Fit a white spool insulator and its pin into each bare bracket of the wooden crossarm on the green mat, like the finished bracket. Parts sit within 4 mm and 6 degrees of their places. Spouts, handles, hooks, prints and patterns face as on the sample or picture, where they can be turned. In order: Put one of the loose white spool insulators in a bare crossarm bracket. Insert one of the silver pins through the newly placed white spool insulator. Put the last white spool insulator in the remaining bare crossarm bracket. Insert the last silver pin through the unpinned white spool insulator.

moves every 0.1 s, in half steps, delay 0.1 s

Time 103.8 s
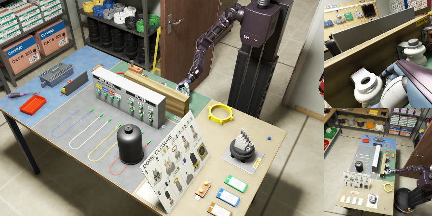C544 R531813600499550414400500501035t512506604i512571605m505536559r492534551l482533546e573784702

R499494555500502500500l500500501
R493492575500504500500r500500502l500500501
R480488584503510499500r500500502l500500501e496470570
R462486588505518498500l501500501e490464564
R446486589508524497500r500500502l501500501e489462557
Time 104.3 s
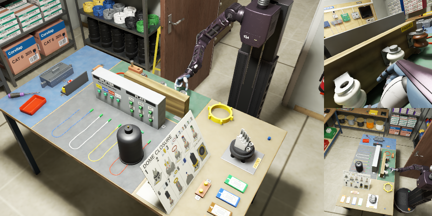C544 R529812615497551414400501504034t513508604i512571605m505537562r492534554l482533548e573780715

R438486592508526497500l500500501e490462551
R438486592508528497500l500500501e489462548
R439486590506528496500l500500501e490462542
R435486588508528497500e488460537
R432486586508526497500e485458530
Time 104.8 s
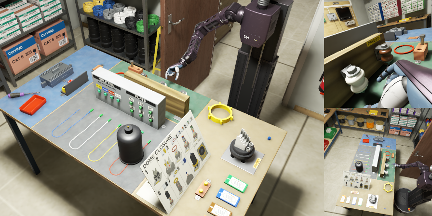C544 R513808639479557420404503527033t513508604i512571605m505537562r492533556l482533549e570770728

R429488583508526497500e483460525
R425486581508526497500e479462519
R423486577508526497500e477464511
R420486574506526496500e476466503
R417488570506526496500e472468497
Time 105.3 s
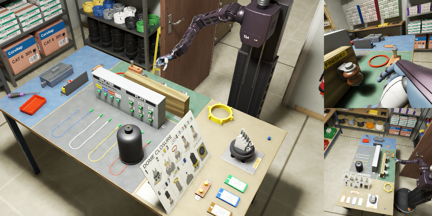C544 R494805661464562431412503548033t513508604i512571605m505537562r492534556l482533550e565759734

R416488569508524497500e471472492
R414486568508524497500e469474486
R414486568508524497500e468478479
R417488566508524497500e469484473
R420486565508524497500e470490467
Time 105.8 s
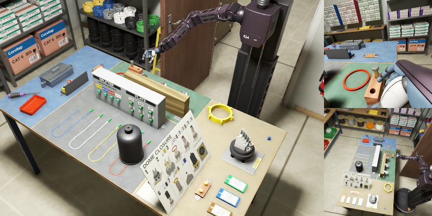C544 R471802680452567444425502566033t513508604i512571605m505537562r492534556l482533550e558752732

R432488555505520498500e474496467
R452492538504514500500
R473494522503508499500
R491496509
hold
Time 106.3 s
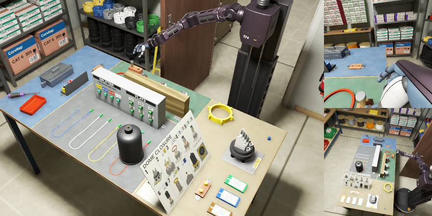C544 R455800693446571454435500576033t513508604i512571605m505537562r492534556l482533550e552751725

hold
hold
hold
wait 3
R492510489t500505500i500495500
R482524482
